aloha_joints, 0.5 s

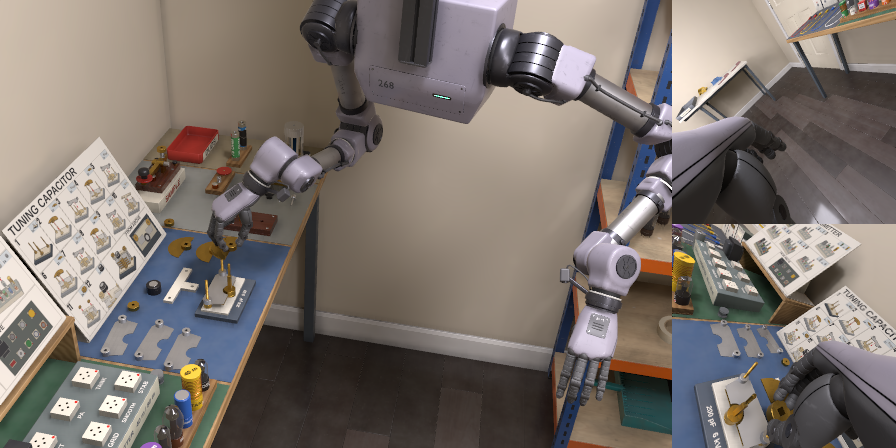R joints -30 -5 130 -28 -69 38, 293 -326 142, 2 -3 -100, 77 -64 4, 19, tips 15 30 124, 22 64 125, 5 63 125, -12 43 56, -28 40 51. L joints -46 62 117 12 -31 51, 329 449 126, 0 0 -100, -100 0 0, 96, tips 15 12 123, 26 -105 124, 5 -106 125, -16 -106 122, -40 -102 103. Torso joints 555. Base. Camera 1492 469 1158, -76 -34 -56, -43 90 4
[-0.797, 1.077, 2.049, 0.213, -0.549, 0.890, 1.00, 0.015, 0.012, 0.123, 0.026, -0.105, 0.124, 0.005, -0.106, 0.125, -0.016, -0.106, 0.122, -0.040, -0.102, 0.103, -0.517, -0.088, 2.269, -0.496, -1.203, 0.671, 0.19, 0.015, 0.030, 0.124, 0.022, 0.064, 0.125, 0.005, 0.063, 0.125, -0.012, 0.043, 0.056, -0.028, 0.040, 0.051, 0.555, 0.000, 0.000, 0.000]

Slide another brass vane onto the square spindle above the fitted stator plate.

[-0.796, 1.077, 2.049, 0.218, -0.550, 0.887, 1.00, 0.015, 0.012, 0.123, 0.026, -0.105, 0.124, 0.005, -0.106, 0.125, -0.016, -0.106, 0.122, -0.040, -0.102, 0.103, -0.420, -0.136, 2.168, -0.528, -1.182, 0.645, 0.04, 0.016, 0.042, 0.120, 0.021, 0.057, 0.123, 0.005, 0.057, 0.123, -0.012, 0.042, 0.056, -0.027, 0.039, 0.052, 0.555, 0.000, 0.000, 0.000]
